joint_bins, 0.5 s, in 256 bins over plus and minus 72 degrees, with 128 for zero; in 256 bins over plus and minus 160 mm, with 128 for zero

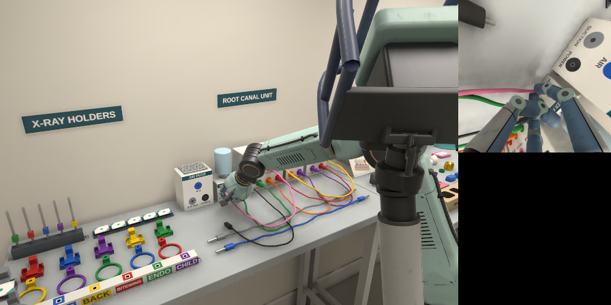R joints -23 6 96 -36 33 45, 602 161 39, 62 -1 -79, 79 1 62, 15, tips 0 28 102, 7 3 145, -10 4 146. Torso joints 20. Base. Camera -197 583 553, 83 -44 -36, -47 -88 -2

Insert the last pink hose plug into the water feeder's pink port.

130 131 122 134 128 122 0 128 127 126 133 128 131 128 128 128 128 128 128 128
